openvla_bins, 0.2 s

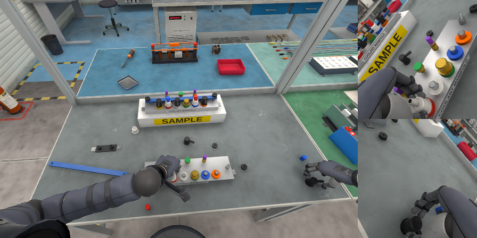R 536 243 655, -1 63 78, -51 -67 54, 32, tips 15 24 125, 24 71 125, 7 70 125, -10 40 66, -21 39 59. L -25 219 641, 0 63 78, -43 70 -57, 17, tips 14 -29 124, 25 -61 125, 6 -60 125, -10 -43 55, -22 -42 51. Base. Camera 694, 0 -63 -78

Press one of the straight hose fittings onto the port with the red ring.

128 128 128 128 128 128 64 128 129 128 128 126 128 128 126 128 128 128 128 128 128 128 128 128 128 128 128 128 46 127 143 133 129 120 130 128 121 131 128 128 128 128 128 128 128 128 128
